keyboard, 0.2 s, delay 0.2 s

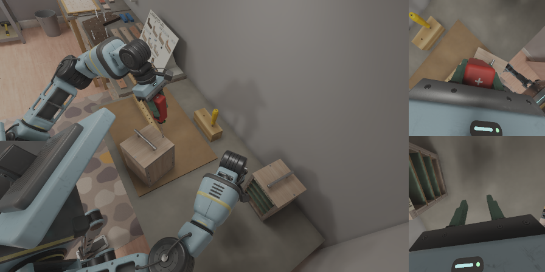R 168 763 299, 8 99 -11, -77 -1 -64, 44. L -99 568 542, 32 94 -14, -46 2 -89, 42. Base. Camera 944, 9 79 60, 99 -11 0

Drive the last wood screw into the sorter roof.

L> x10
